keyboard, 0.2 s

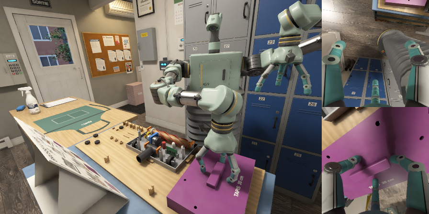R 164 377 398, -1 100 0, 99 1 -11, 78, tips 0 -47 147, 40 23 147, -40 24 147. L 452 158 569, 0 100 0, -100 0 4, 142, tips 0 82 147, 71 -41 147, -71 -41 147. Base. Camera 445, -2 34 94, 100 7 0

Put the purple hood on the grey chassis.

R> w1 x1 thumb 0 1 0 index -2 -1 0 middle 2 0 0
